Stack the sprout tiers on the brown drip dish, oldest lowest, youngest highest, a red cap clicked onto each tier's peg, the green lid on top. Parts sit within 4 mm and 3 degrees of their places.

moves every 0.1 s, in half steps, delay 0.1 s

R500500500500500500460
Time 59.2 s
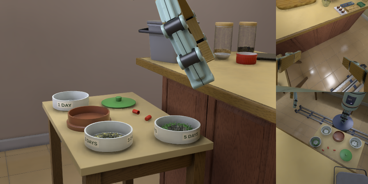C515 R528528392547588490478500403176e430353419

R498502508500500502460
R495506520502502504460
R491510542502504506500
R484516564504506510460
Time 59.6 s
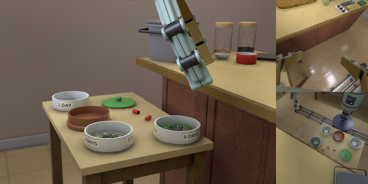C515 R527529395545589490476501403159e430353420

R482518573502508510460
R482516567502508510460
R482518561502506508460
R480520563500504508460
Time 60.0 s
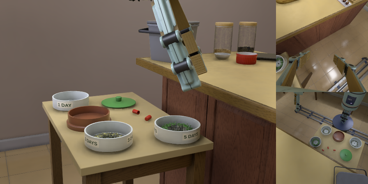C515 R524532409538592489471501404101e432353429

R478522577500506510460
R473524599500510512460
R471526609498510512462
R471526611496508512500
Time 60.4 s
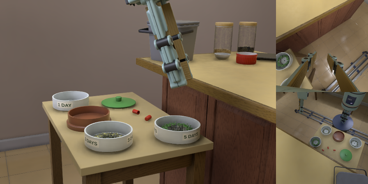C515 R520536427531594487466498406044e435353441

R471524609496508512500
R471524609494510512500
R471524609494508510500
R471522609492508506500
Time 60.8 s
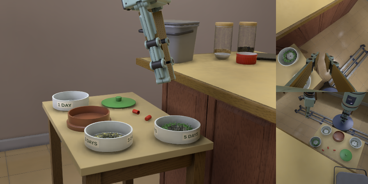C515 R514541450523595480460490409027e438356460

R471520609490508504500
R473522609490506504500
R473522609490506502500
R471522607490506500500
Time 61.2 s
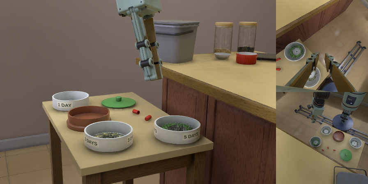C515 R508545473519594471455482412027e439360481

R473520609488506498500
R473520609488506496500
R473522609488504494500
R473520607488504492500
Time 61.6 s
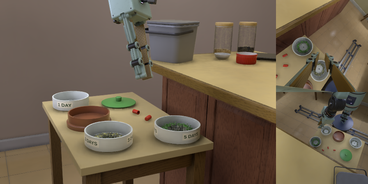C515 R502550497520590461450476417027e437367504

R475522609488504488500
R475522609488504486500
R473522609490504484500
R473522609491504482500
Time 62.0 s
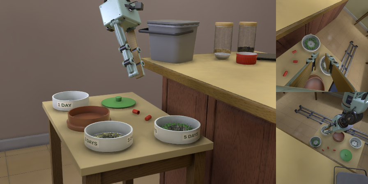C515 R496554520527584453445473421027e432376527

R475522607493504480500
R475526609493502478500
R475528607495502476500
R475528607495502476500
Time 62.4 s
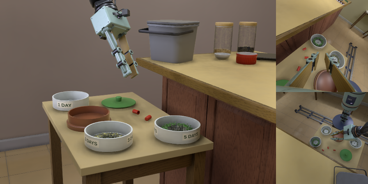C515 R491559543537576446439476425027e423387550

R477530605497502474500
R477536605499502472500
R479542597501502472500
R485548590503502472500
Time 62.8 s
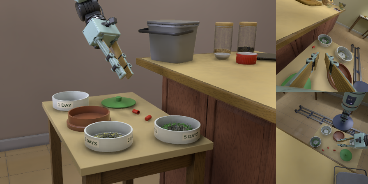C515 R485566566549566443433487427027e413402570

R492548568503502476500
R497544546503502480500
R501532522502500486500
R502520508502500494500
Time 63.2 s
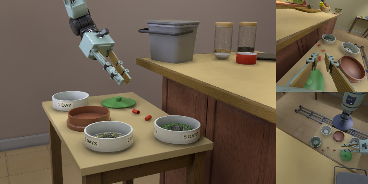C515 R484575579557558441429498430027e406419583

R502508500502500498500
hold
hold
hold
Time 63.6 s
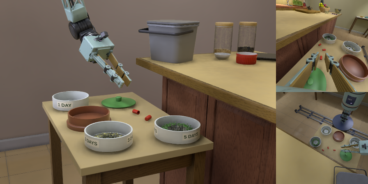C515 R484577579558557442429500430027e406423584

hold
R506514496
R512528490
R521548481
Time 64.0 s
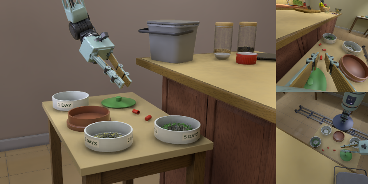C515 R485579579558557442429500430027e407424584

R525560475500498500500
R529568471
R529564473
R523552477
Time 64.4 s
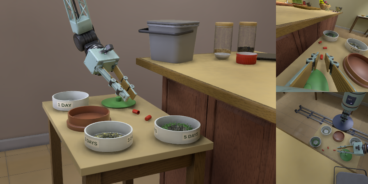C515 R490591573557557441429499430027e412434583

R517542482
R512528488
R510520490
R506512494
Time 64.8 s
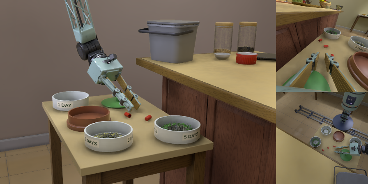C515 R494599570558557442429499429027e417442582

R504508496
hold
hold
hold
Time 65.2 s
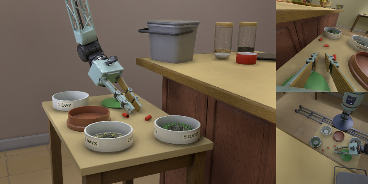C515 R494601569558557442429500429027e418444582

R500492500
R498480500500502500500
R490462498502506498500
R480452495502510498500
R464450489500516500500
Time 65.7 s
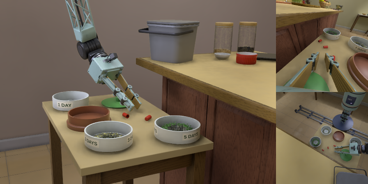C515 R494597569557557442428501430027e417440581

R455460483498520502500
R453482481498520502500
R459502481496518502500
R474512485496512502500
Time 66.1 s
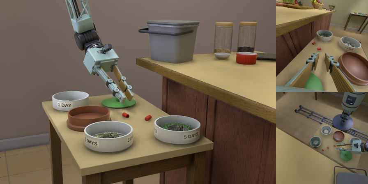C515 R485589566551558436421502439027e414432581

R488514492498508502500
hold
hold
hold
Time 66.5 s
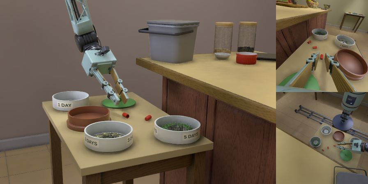C515 R481591564546557432417500444027e414434582

R500500500
hold
hold
R504510494
R508522488500502500500
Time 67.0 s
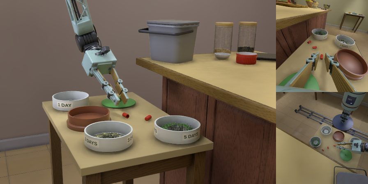C515 R482591564546557432417500444027e414434582

R513534482
R515540480
R513536480
R508526486
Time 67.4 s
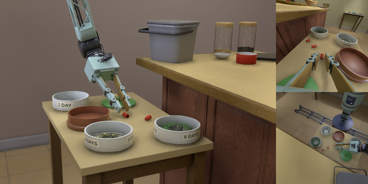C515 R484598560545557431417499445027e417440581

R504514494
R502508498
hold
hold
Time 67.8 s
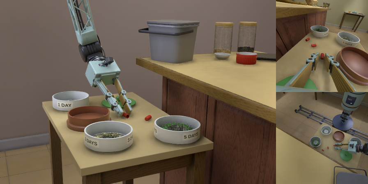C515 R485601559545557432417500445027e419444581

R500500500500500500473
hold
hold
hold
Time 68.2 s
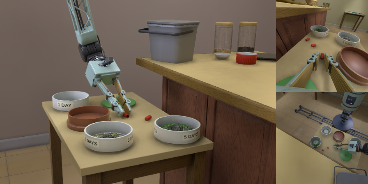C515 R485601559545557432417500445016e419443581

hold
hold
hold
hold
R500496500
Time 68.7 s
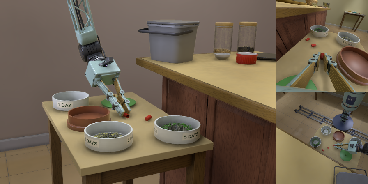C515 R485601559545557432417500445014e419443581

R500488500504502500500
R498476502512502504500
R494466502520504509500
R488460504530508513500
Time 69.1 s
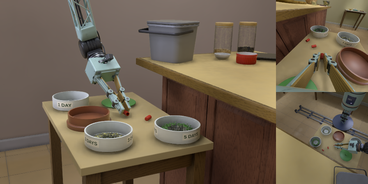C515 R485598559545561435417502445014e419439579

R482458505536510515500
R474458509538510515500
R470460513538510515500
R464466515538510517500
